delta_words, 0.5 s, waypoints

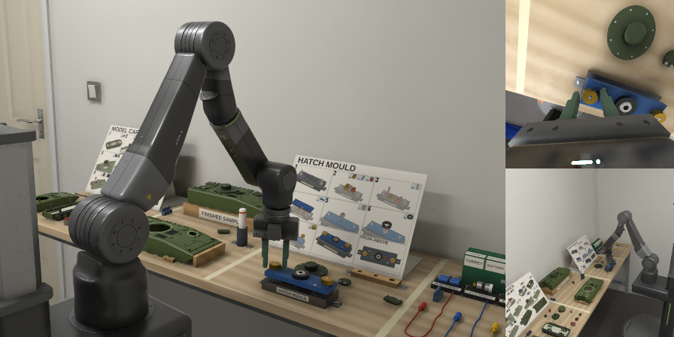R 70 531 1241, 0 100 0, 98 0 -17, 38. Base. Camera 593, 1 22 97, 100 -2 0

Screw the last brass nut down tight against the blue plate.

R left 3 up 45 near 2 open 12 B500500500
